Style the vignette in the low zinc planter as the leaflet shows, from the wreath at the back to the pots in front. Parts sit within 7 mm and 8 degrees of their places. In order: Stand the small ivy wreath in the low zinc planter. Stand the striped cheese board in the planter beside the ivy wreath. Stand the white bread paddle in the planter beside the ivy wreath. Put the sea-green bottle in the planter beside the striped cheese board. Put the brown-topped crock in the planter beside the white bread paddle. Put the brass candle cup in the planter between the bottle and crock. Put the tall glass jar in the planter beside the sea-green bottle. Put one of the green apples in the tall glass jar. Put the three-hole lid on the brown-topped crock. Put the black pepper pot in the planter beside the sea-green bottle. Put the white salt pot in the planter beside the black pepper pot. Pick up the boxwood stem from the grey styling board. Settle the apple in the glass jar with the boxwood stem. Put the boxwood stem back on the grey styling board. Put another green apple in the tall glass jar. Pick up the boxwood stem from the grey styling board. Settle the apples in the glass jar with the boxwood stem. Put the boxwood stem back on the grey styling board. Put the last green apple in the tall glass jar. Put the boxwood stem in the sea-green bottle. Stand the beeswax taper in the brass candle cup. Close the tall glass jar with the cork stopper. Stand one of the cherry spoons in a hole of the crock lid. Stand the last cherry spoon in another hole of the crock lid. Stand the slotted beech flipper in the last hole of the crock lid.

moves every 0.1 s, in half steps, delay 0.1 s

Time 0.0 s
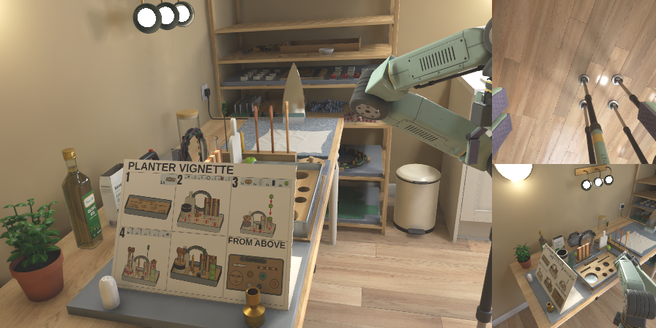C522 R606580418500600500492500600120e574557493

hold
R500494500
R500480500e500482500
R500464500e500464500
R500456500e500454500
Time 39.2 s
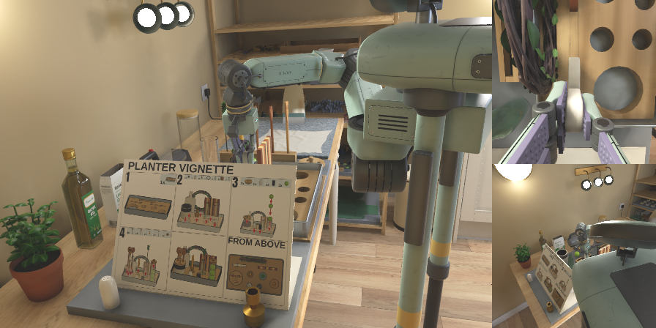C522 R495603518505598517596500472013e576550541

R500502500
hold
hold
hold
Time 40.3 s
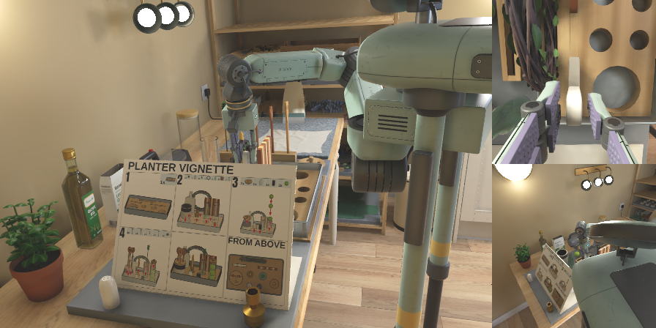C522 R495598518505598517596500472028e576549540

R494438498497504501522
R483452496497508501500
R472470496496512502500
R452490492493518503500e448506506
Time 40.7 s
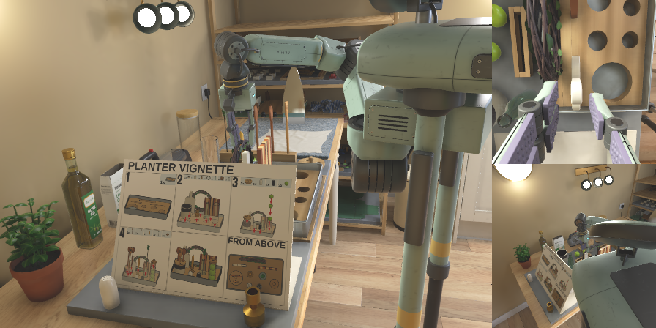C522 R494585518505599516595500469036e574544537

R436508491493524503500e432518512
R424524488491530503500
R416532485491534506500
R419538485490532508500
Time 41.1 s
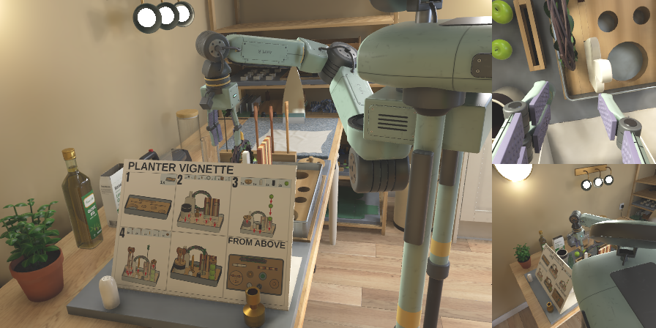C522 R481586516505599509589500454050e561545538

R422542487492532509500e439532505
R436546489493528507500e448548514
R451546491496524507500e463542512
R467544495496516507500
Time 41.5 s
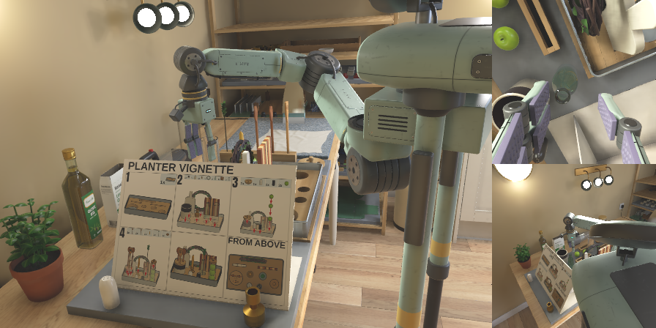C522 R465594512502600502576499435050e548551539

R481542497497510505500
R491534499
R496522499
R500508500
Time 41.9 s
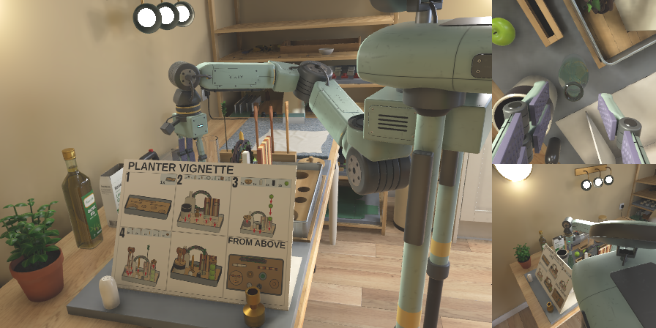C522 R460603512500600500570500428050e545556540

R500502500
hold
hold
hold
R500510500
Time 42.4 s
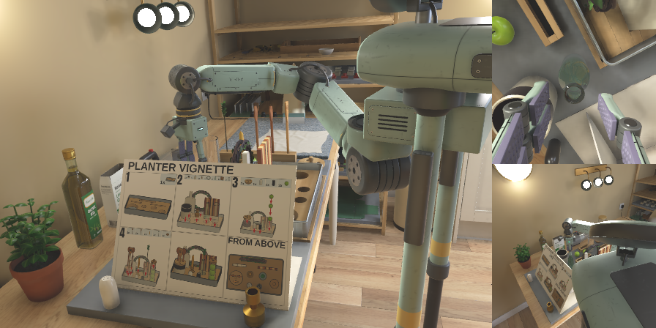C522 R460604512499600500570500429051e545557541

R500524500
R500538500501500498500
R500546500
R500538500
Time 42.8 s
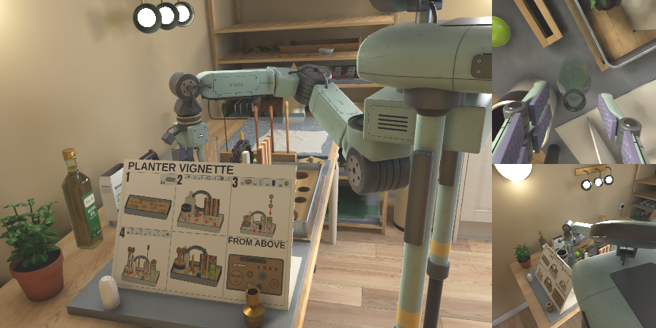C522 R460610512500600500570500429050e545559541

R502522501
R500510500
R500504500
hold
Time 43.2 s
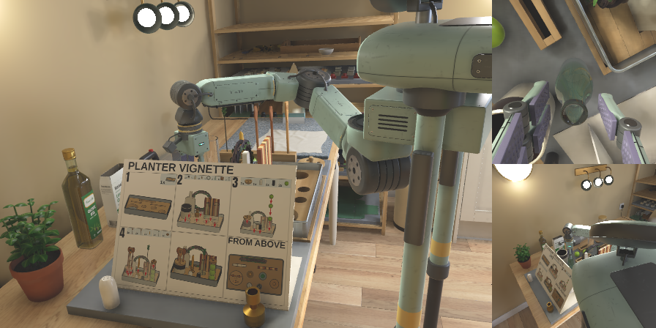C522 R460614512500600500570500429051e544561542

R500500500500500500461
hold
hold
hold
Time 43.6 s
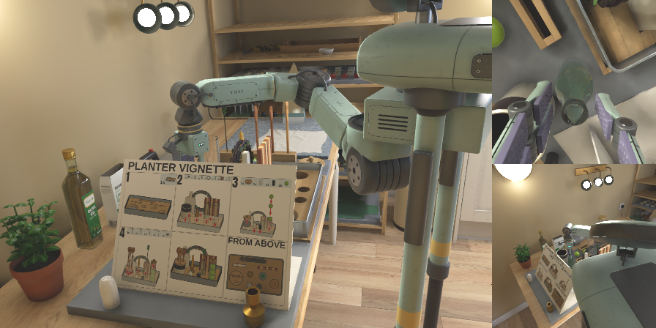C522 R460615512500600500570500429041e544561542

hold
hold
hold
hold
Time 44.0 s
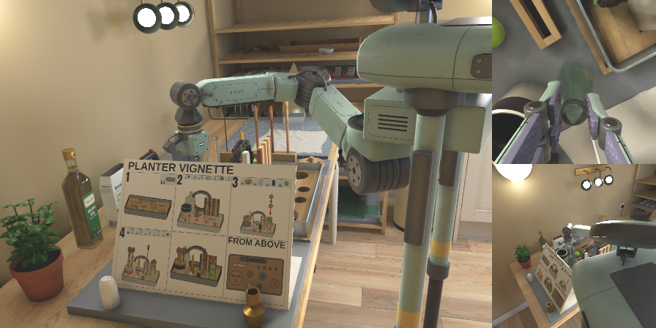C522 R460615512500600500570500429024e544561542

hold
hold
hold
hold
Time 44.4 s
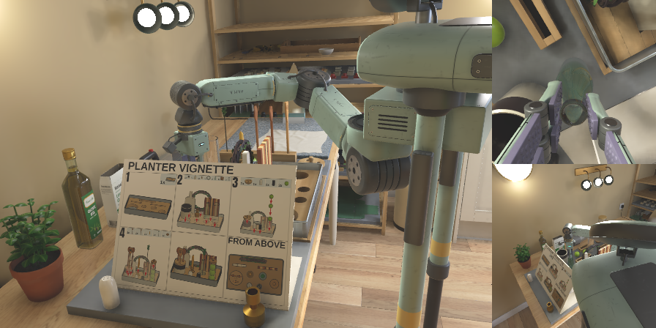C522 R460615512500600500570500429024e544561542

R500488500
R500472500
R503448499500502500500
R504426498500504500500
R511404495502506501500
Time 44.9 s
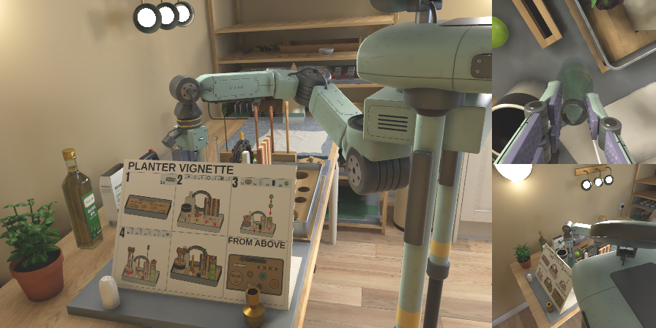C522 R460609512500600500570500428024e545559541

R518396490500508500500
R532394485500512500500
R545400479500514500500
R561416473500514500500
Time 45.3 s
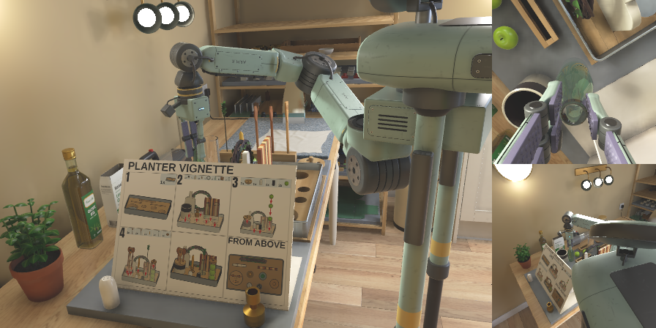C522 R464588510500600500565500424024e547549538

R577432467500512500500e547478498
R589454463501512498500e552500508
R598470464499514497500e561504509
R598482476498514499500e573502505
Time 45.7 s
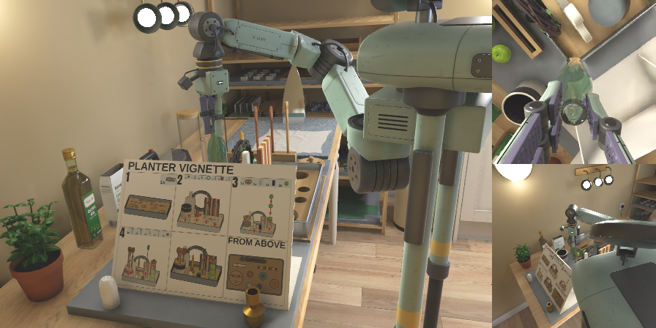C522 R479573503499600501558502418024e558543537

R596490489498512499500e579504504
R584500510499510497500e578514506
R570508532499510497500e579514500
R558518557498510499500e578522501
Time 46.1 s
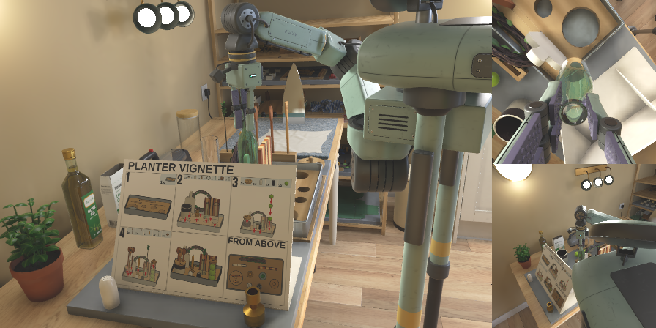C522 R499571501499600501550502413024e574544538

R549524575498512499500
R544526594498514499500e564538504
R538522602501514498500e560528496
R536514605501512498500e559508484
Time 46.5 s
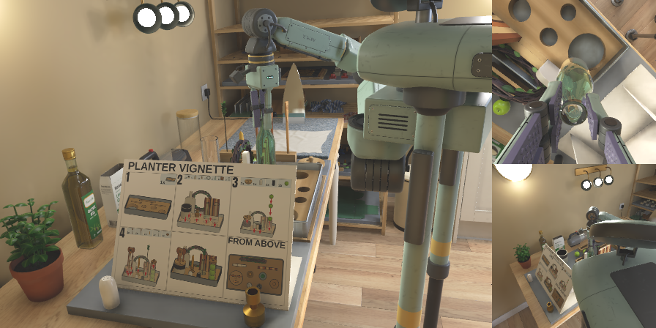C522 R510575516499600500542500409024e589551539

R533510606500512500500e552496479
R530512606502514501500e538504487
R527518604503514499500e525512495
R523534592503512499500e525500488
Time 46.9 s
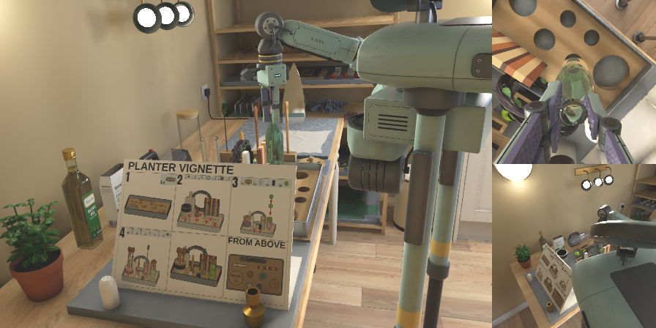C522 R517578538500600499533500406024e600553536

R516548573502510501500e524500489
R514560552502508501500
R507570536502506501500
R504564519
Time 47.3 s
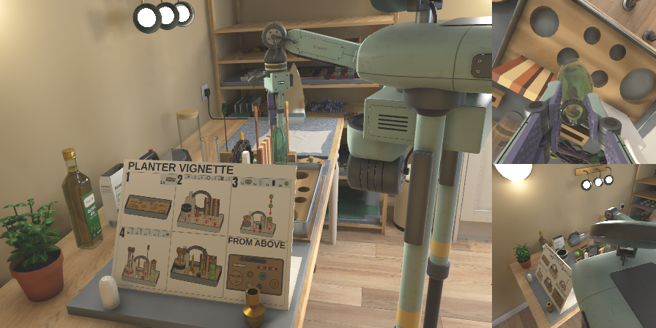C522 R521587554500600500526500403024e604555535

R502550508500502500500
R499532502
R499520502
R500510500
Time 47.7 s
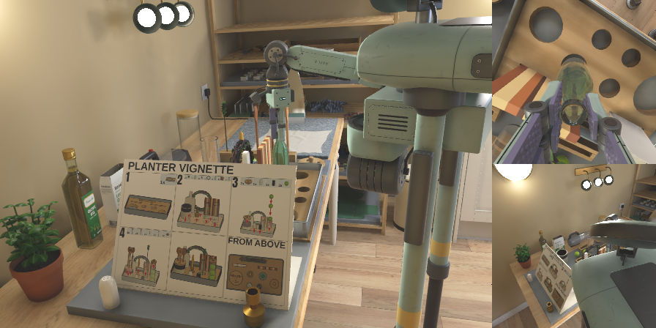C522 R521599557500600500524500403024e606561536

hold
hold
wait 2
R500506500
R500516500
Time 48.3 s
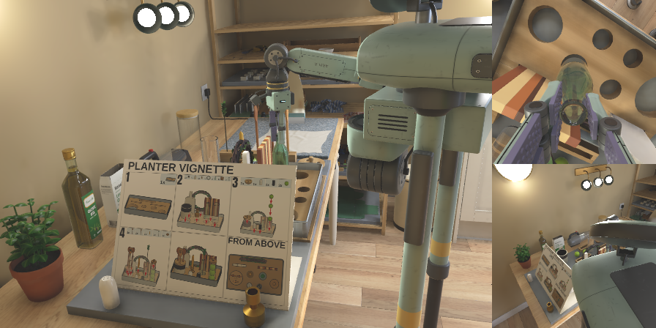C522 R521600557500600500524500403024e607561536

R500526500
R500530500
R500532500
R500530500
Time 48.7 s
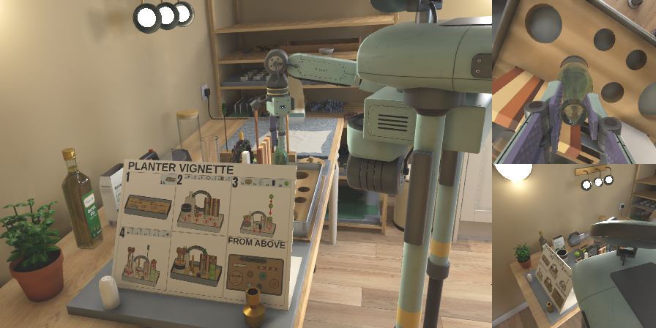C522 R521605557500600500524500403024e607564537

R500530500
R500528500
R500522500
R500514500
